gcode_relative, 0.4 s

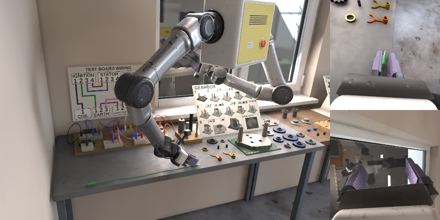R 283 -64 1185, 85 20 48, -52 38 76, 94. L 0 258 794, -35 -76 -55, -91 42 0, 17. Base. Camera -616 1082 1411, 65 -67 -35, -71 -70 3

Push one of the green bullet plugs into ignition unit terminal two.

T2 G91 G1 X-0.5 Y-1.2 Z-10.5
